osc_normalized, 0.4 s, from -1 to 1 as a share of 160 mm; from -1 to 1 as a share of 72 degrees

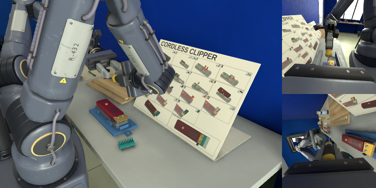R 357 -36 183, 1 95 -31, 0 -31 -95, 29. L 355 10 190, 0 -97 -26, -100 0 0, 42. Base. Camera 17 -665 469, 50 74 -44, 82 -57 -3

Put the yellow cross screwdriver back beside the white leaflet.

[0.000, 0.003, 0.002, 0.000, 0.000, 0.000, 0.79, -0.005, -0.134, -0.036, 0.000, 0.000, 0.000, 0.24, 0.000, 0.000, 0.000]
